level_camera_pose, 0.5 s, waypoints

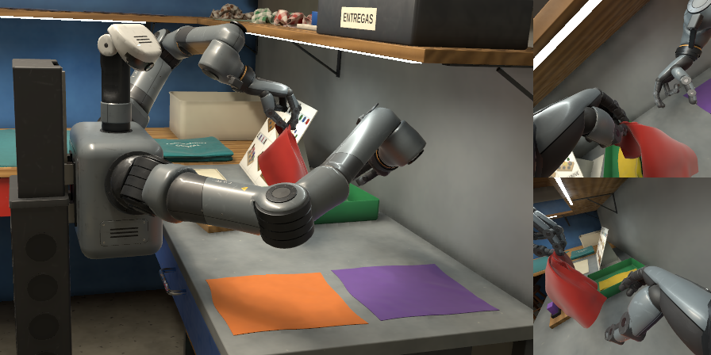R 186 369 1500, -68 67 29, 39 -1 92, 70, tips 17 3 124, 27 90 125, 6 90 125, -13 41 67. L 56 268 1593, 32 94 11, -89 34 -30, 0, tips 17 -48 120, 25 -62 125, 6 -62 122, -14 -43 57. Base. Camera 549, 1 24 97, 100 -5 0
R547592625432567529539499592070t500500500i500500500m500500500r500500500 L514567648532594511411534470000t500500500i500500500m500500500r500500500 B500500500

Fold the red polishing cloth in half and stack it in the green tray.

R547592625432567529539499592069 L514567648535594504407535487000t504480489i499517493m500508496
